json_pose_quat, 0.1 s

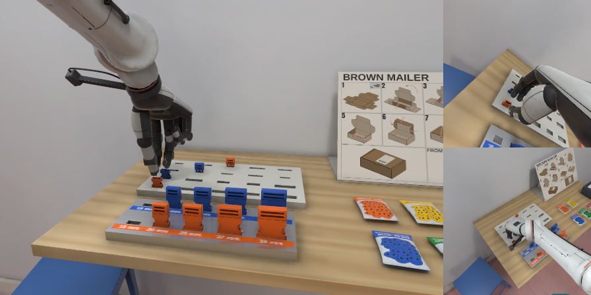R 650 -127 78, 2 -1 -100, 99 -12 2, 23, tips 22 44 176, 34 88 178, 9 89 178, -14 57 94, -30 56 84. Base. Camera 3 -318 318, 95 7 -30, 7 -100 -1
{"arm": {"position": [0.650, -0.127, 0.078], "rotation": [0.011, 0.748, 0.664, 0.005], "gripper": 0.023, "thumb": [0.022, 0.044, 0.176], "index": [0.034, 0.088, 0.178], "middle": [0.009, 0.089, 0.178], "ring": [-0.014, 0.057, 0.094], "little": [-0.030, 0.056, 0.084]}, "base": [0.000, 0.000, 0.000]}

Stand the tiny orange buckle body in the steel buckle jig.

{"arm": {"position": [0.658, -0.122, 0.067], "rotation": [0.015, 0.748, 0.664, 0.011], "middle": [0.010, 0.089, 0.178], "ring": [-0.015, 0.057, 0.093]}}
